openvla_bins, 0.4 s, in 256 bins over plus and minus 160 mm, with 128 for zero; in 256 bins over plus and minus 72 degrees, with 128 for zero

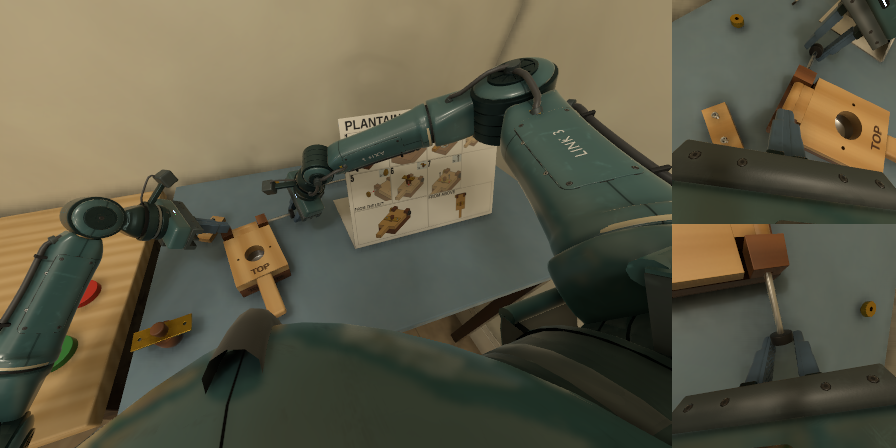R -110 -31 608, -36 40 84, -44 -87 22, 25. L -265 8 522, 51 9 85, 70 54 -47, 0. Base. Head -18 48. Camera 465, 0 -67 -74

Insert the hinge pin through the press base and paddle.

121 131 125 128 128 128 49 128 128 128 128 128 128 0 128 128 128 128 128
